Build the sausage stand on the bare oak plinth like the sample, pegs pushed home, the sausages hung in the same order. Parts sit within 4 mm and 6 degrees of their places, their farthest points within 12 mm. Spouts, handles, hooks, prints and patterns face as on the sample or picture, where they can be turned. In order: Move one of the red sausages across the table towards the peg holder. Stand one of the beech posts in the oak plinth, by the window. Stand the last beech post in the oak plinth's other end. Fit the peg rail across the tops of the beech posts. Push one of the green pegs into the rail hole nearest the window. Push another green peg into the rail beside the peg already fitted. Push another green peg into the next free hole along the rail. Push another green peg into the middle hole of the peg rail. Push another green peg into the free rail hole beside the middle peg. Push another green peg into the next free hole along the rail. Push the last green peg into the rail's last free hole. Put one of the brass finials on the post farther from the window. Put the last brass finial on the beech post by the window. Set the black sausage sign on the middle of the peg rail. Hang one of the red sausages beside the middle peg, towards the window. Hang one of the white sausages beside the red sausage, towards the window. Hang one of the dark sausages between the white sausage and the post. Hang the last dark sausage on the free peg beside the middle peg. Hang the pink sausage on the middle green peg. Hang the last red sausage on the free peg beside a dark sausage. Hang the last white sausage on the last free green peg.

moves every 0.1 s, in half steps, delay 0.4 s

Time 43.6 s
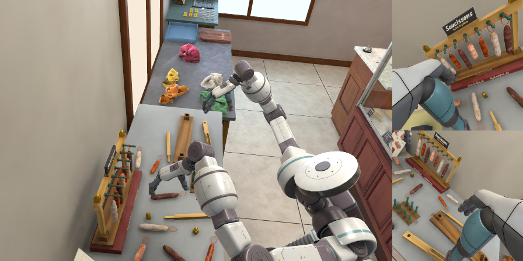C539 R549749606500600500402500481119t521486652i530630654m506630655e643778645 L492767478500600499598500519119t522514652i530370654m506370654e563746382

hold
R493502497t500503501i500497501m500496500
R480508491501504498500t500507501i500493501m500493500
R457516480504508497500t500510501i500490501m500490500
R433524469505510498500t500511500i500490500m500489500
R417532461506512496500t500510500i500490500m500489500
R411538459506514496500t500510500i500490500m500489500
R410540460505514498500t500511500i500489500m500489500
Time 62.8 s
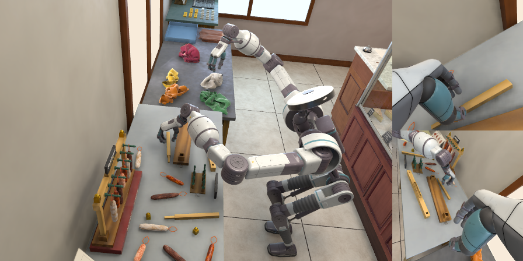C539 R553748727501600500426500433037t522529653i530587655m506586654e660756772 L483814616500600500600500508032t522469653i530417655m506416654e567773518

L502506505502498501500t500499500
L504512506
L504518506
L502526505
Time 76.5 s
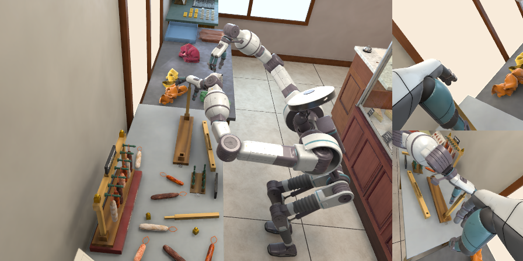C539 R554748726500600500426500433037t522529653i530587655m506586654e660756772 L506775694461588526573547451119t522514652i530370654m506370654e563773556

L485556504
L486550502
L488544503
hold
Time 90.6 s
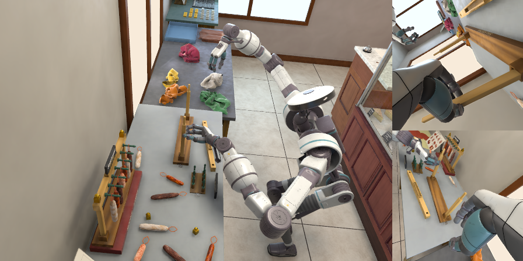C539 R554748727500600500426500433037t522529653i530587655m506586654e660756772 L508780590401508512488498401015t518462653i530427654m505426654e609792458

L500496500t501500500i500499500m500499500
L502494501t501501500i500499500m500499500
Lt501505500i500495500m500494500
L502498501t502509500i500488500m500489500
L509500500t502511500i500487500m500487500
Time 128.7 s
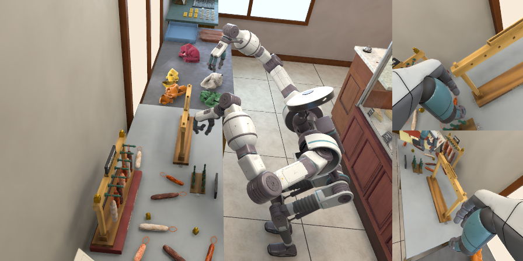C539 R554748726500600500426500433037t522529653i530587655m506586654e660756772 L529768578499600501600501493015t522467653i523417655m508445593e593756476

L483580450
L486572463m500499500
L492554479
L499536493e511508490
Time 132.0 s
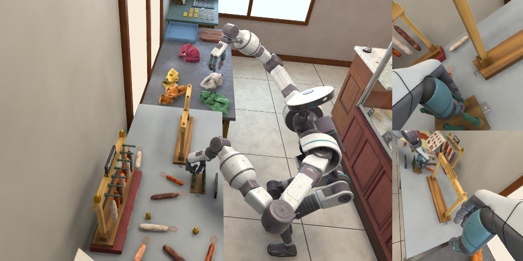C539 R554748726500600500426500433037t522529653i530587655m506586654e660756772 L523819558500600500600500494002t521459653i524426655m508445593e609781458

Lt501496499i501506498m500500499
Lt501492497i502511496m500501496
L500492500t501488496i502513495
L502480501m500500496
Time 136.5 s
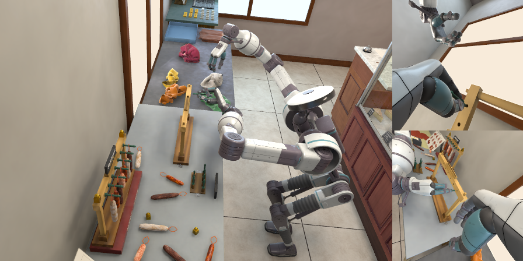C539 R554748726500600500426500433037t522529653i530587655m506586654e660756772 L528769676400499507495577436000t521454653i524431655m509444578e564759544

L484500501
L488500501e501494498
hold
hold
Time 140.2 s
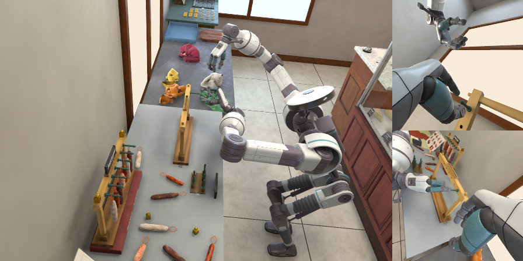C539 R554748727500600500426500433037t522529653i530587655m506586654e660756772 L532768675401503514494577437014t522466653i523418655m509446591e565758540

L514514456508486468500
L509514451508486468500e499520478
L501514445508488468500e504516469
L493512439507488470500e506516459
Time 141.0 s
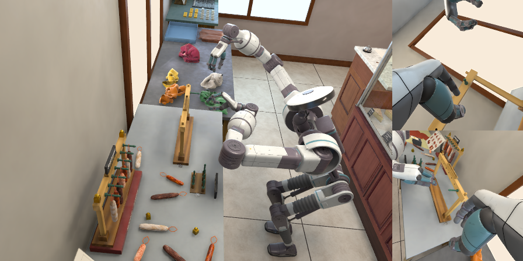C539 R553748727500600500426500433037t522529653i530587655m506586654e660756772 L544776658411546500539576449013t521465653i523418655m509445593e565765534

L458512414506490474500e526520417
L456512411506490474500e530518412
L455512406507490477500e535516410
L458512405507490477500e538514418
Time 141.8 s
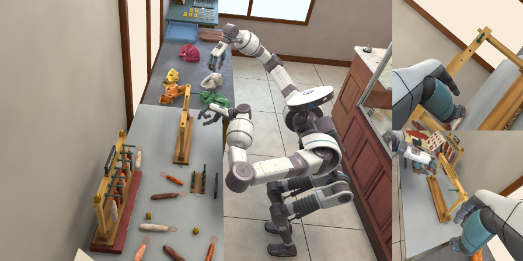C539 R553748726500600500426500433037t522529653i530587655m506586654e660756772 L531783624436577494573558464013t521465653i523418655m509445593e573773503

L478512401506490474500e549504432
L482514401506490474500e549506437
L487516401506488474500e550504440
L491516401506488474500
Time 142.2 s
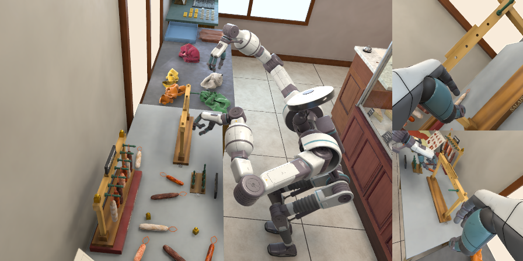C539 R554748726500600500426500433037t522529653i530587655m506586654e660756772 L525786604452587493585545472013t521465653i523418655m509445593e582775486

L495514398507490475500
L497518397507490475500
L499518398505490476500e553502452
L501520403505490476500e551496457
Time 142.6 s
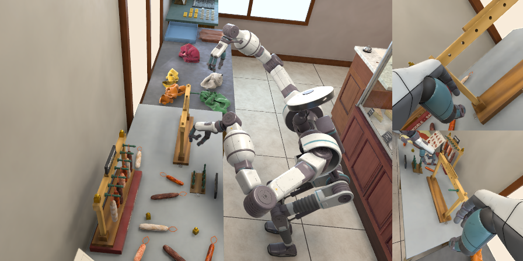C539 R554748726500600500426500433037t522529653i530587655m506586654e660756772 L522789585467594494593531479013t521465653i523418655m509445593e593777472

L501524419505490480500
L501532441503494484500
L502532468
L499524488499498497500
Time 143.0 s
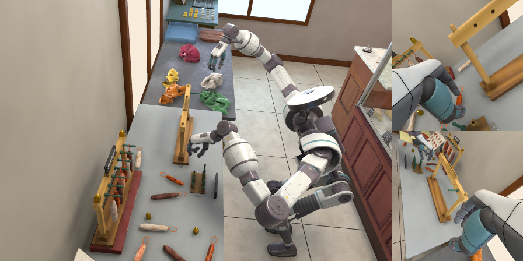C539 R554748726500600500426500433037t522529653i530587655m506586654e660756772 L522794561488599498599512489013t521465653i523418655m509445593e605778461

hold
hold
hold
hold
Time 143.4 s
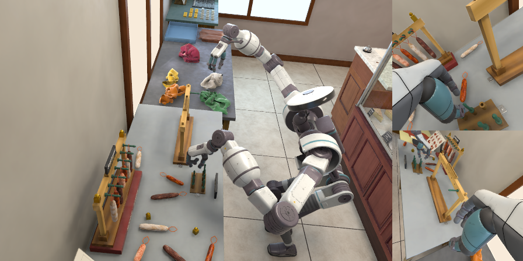C539 R554748726500600500426500433037t522529653i530587655m506586654e660756772 L522799548500600500600500493013t521465653i523418655m509445593e612780455

L500506500
L500510500
L500518500
L500524500
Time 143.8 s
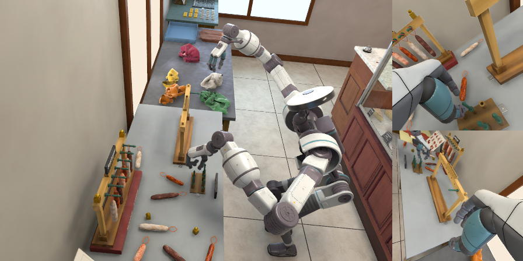C539 R554748727500600500426500433037t522529653i530587655m506586654e660756772 L522801548500600500600500494013t521465653i523418655m509445593e612780455

L500532500
L501534498
L503532499
L500530500e506504496
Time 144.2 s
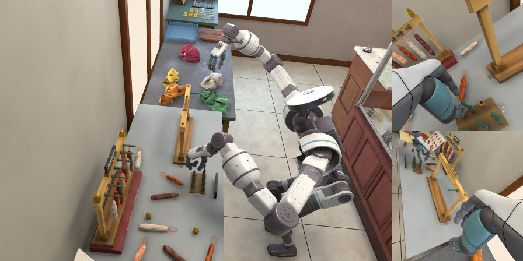C539 R553748727500600500426500433037t522529653i530587655m506586654e660756772 L522804548500600500600500494013t521465653i523418655m509445593e612781455

L500532500
L500532500
L502532501
L500528500
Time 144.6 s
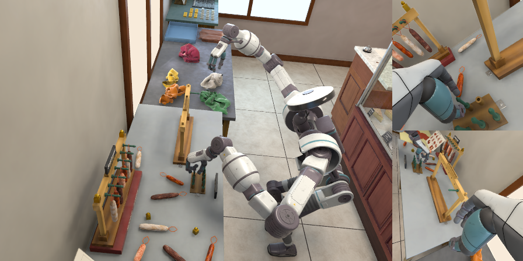C539 R553748726500600500426500433037t522529653i530587655m506586654e660756772 L522810548500600500600500494013t521465653i523418655m509445593e614784454

L500522500
L500514500
hold
Lt500499500i500503500
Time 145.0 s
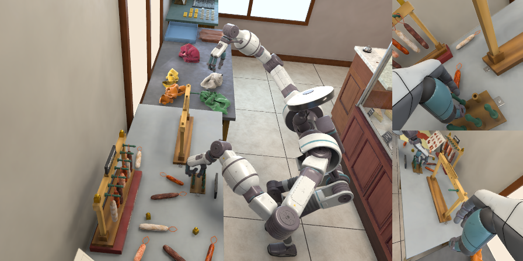C539 R554748726500600500426500433037t522529653i530587655m506586654e660756772 L522816548500600500600500494013t521465653i523418655m509445593e615785453

Lt500496500i501506500
L500498500i501507500
Lt500496500i501507500
L500500500t500496500i501506500
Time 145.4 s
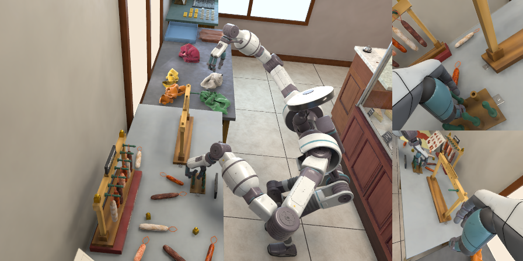C539 R553748726500600500426500433037t522529653i530587655m506586654e660756772 L522820548500600500600500494013t521465653i523418655m509445593e615786453

L500502500t500496500i501506500
Lt499496500i500506500
Lt500496500i500501499
Lt500496500
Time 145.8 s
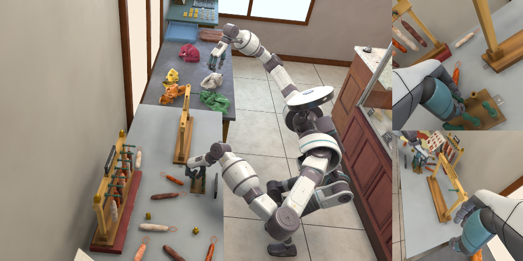C539 R553748726500600500426500433037t522529653i530587655m506586654e660756772 L522819548500600500600500494005t522461653i524426655m509445593e615786453

Lt500496500i500500499
Lt500500499i500503500
L500498500t500497499i501508498m500500499
L500492500t501493497i502512496m500501496
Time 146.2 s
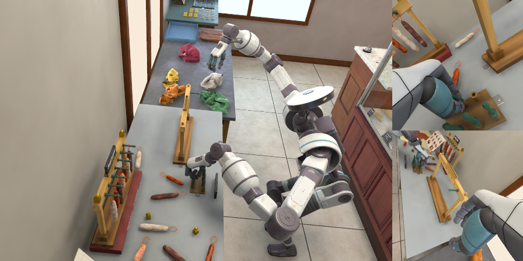C539 R553748727500600500426500433037t522529653i530587655m506586654e660756772 L522819548500600500600500494000t521456653i524429656m509445593e615786453

L502482501t501489497i502513495
L501464503i502511496m500500496
L501450507499502502500m500500496
L504446524498504508500m500500496e484480510
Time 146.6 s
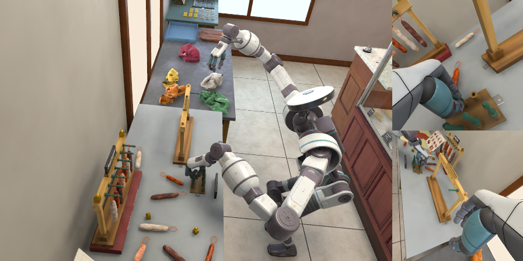C539 R554748726500600500426500433037t522529653i530587655m506586654e660756772 L522819548500600500600500494000t521455653i524429656m509445593e615786453

L506450545495506515500m500500496e478480514
L510458569491508524500e467488522
L511466585490510531500m500500496e459496532
L514472593491512533500e454502538
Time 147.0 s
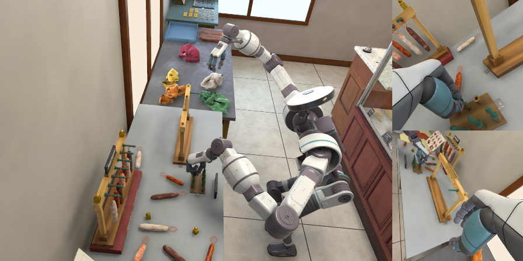C539 R554748726500600500426500433037t522529653i530587655m506586654e660756772 L522811549498600500600502493000t521454653i525431655m509446587e614785454

L514470593490514535500m500500496e453502540
L514470593490514535500e450500545
L512470592490512535500m500499498e448498551
L512472592490512535500e446502554
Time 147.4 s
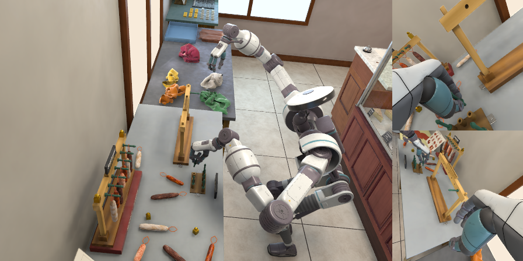C539 R554748726500600500426500433037t522529653i530587655m506586654e660756772 L524803561483598495598517488000t521454653i525431655m509446583e608782459

L512472592488514534500e446504559
L512474592489512532500e445498565
L511472594491512533500e447496566
L512474592490512535500e450500569
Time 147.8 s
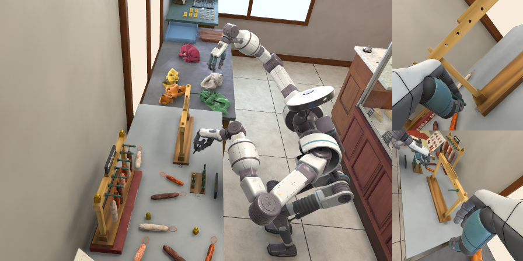C539 R554748726501600500426500433037t522529653i530587655m506586654e660756772 L525797581458590491589539477000t521454653i525431655m509445579e597782468

L512474592490514535500e454500569
L510472591490514535500e458496566
L511474589490512535500e460496567
L511474589490512535500e463496571
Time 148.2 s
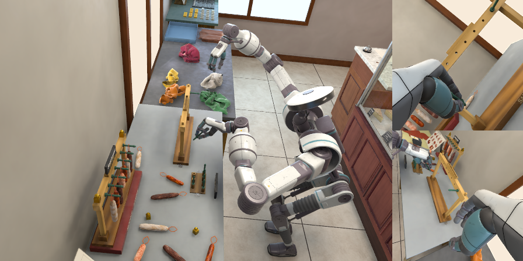C539 R553748726501600500426500433037t522529653i530587655m506586654e660756772 L527789603434574489572560464000t521454653i525431655m509445579e585781482

L509474590488512534500e466494572
L509476590488514534500e471492566
L509474588490514535500e475488563
L509476588490514535500e477488564
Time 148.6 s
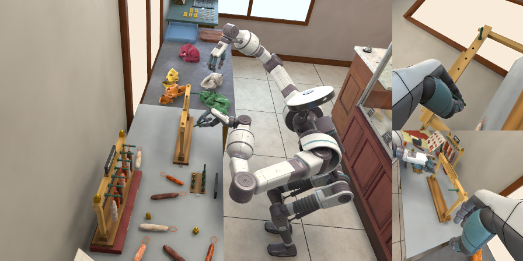C539 R553748726501600500426500433037t522529653i530587655m506586654e660756772 L529782622416554491551572453000t521454653i525431655m509445579e576781497

L507474589490514535500e479486563
L506476587491512533500e482486562
L500476580492512532500e486484553
L488484563493510525500t502490497e491488542
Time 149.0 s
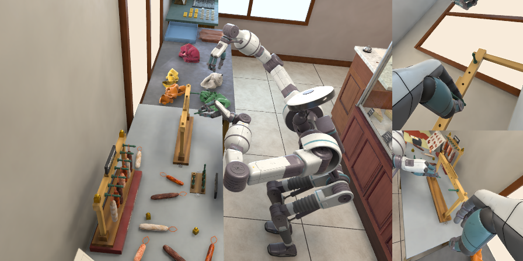C539 R554748726501600500426500433037t522529653i530587655m506586654e660756772 L530776641405530496527578444000t521454653i525431655m509445579e569779512

L476490542494508517500
L473496520
L478498505499502502500
L487498499
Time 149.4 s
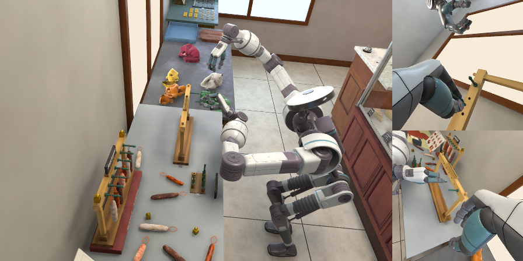C539 R553748727500600500426500433037t522529653i530587655m506586654e660756772 L531770658400509502506578438000t521454653i525431655m509445579e565776526

hold
L498500499
hold
hold
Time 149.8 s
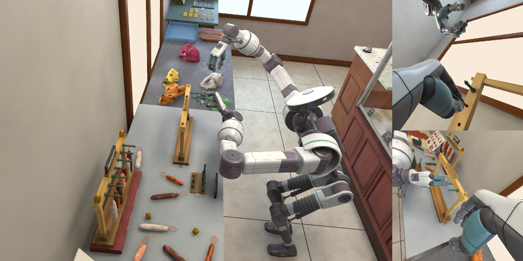C539 R553748726500600500426500433037t522529653i530587655m506586654e660756772 L526768664400502505498576435000t521454653i525431655m509445579e565775529

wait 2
L497498501
L493498501
L488498501
L484500501e500494500
L481500502501502498500e501492498
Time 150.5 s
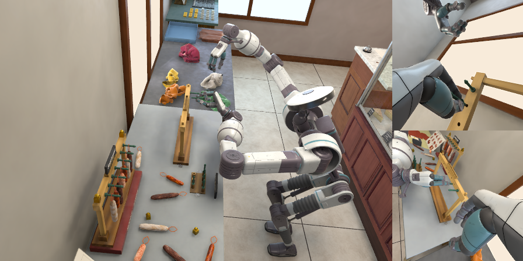C539 R554748726500600500426500433037t522529653i530587655m506586654e660756772 L526768664400502506498576435000t521454653i525431655m509445579e565775529

L486500502
L489500499500500500500
hold
hold
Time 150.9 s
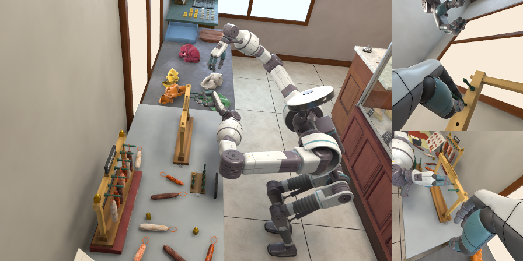C539 R553748726500600500426500433037t522529653i530587655m506586654e660756772 L523768664400502505498576436000t521454653i525431655m509445579e565775529

hold
L494500499t503488496i502512496m500499500
L489500499t503487496i502513496
L481500498501502498500i502514495
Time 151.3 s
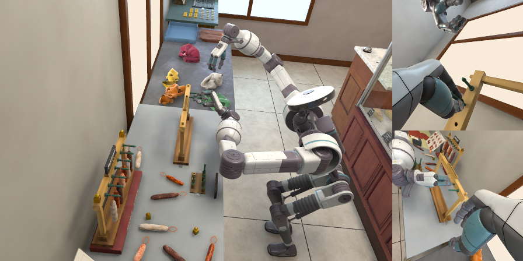C539 R554748726500600500426500433037t522529653i530587655m506586654e660756772 L522768664400502506498577436000t521454653i525431655m509445579e565774528

L472502498t503487496
L463502498
L458504500e500494500
L454506499
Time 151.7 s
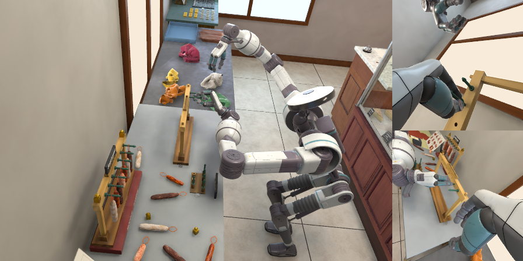C539 R554748726500600500426500433037t522529653i530587655m506586654e660756772 L521768664400502506498577436000t522454652i525431655m509444579e565774528

L456504499499500497500
L463504498
L470504497t501487496i502514495
L470504499500498500500
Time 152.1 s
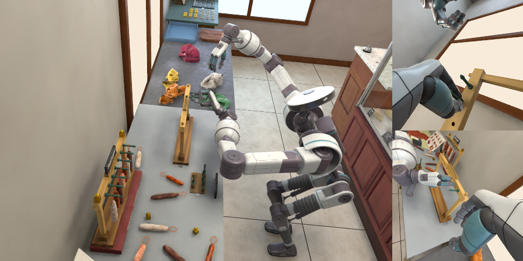C539 R554748726500600500426500433037t522529653i530587655m506586654e660756772 L517768664400503507497577436000t522454652i525431655m509444579e565775528

hold
L470504497
hold
Lt501490497i502510497
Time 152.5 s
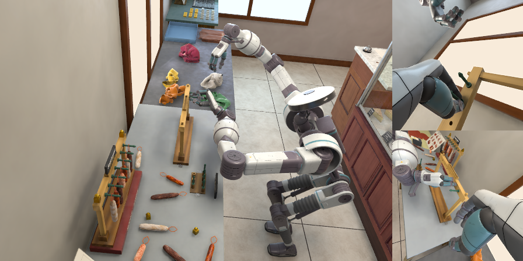C539 R555748726500600500426500433037t522529653i530587655m506586654e660756772 L515768665400504508498577436000t522454653i525432654m509444579e565775527

L474504499t500496499i500503499
L478504499t500501500i500499500
L485502500
L490502498t500501500i500499500e500492504
L494502499t500501500i500498500
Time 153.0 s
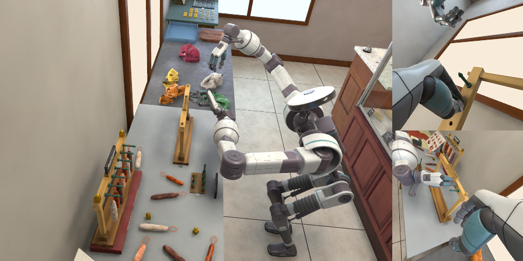C539 R554748726500600500426500433037t522529653i530587655m506586654e660756772 L515768665400504508497577436000t521455653i525432654m509444579e565775527

L498500499t500503500i499496500
Lt500507500i498489500m500501503
L500500500t501511500i498485500m500501504
L509500500t501512501i498485501m500501509
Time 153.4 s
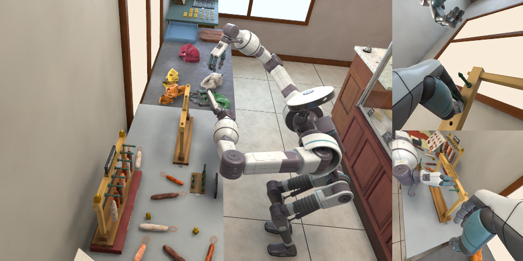C539 R554748726500600500426500433037t522529653i530587655m506586654e660756772 L515768665400504508498577436000t521457653i525431654m509444579e565774527

L520500500t500506501i498489501m500500505
L538500498t500499501i500499501m500500503e500498500
L554500497t500496500i501504500m500500503e500496504
L564498495e500498504
